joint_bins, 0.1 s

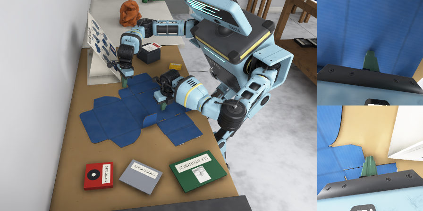R joints 119 40 -86 91 81 -87 50, 593 -226 13, 12 -1 -99, 2 -100 1, 0. L joints 115 26 -82 103 86 -83 -13, 496 40 17, 1 -21 -98, -100 -2 -1, 0. Torso joints 304. Base. Camera 992 829 841, -39 -65 -66, -87 49 3

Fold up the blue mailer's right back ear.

129 127 129 128 129 127 128 0 128 128 128 128 128 128 128 1 128 128 128 128
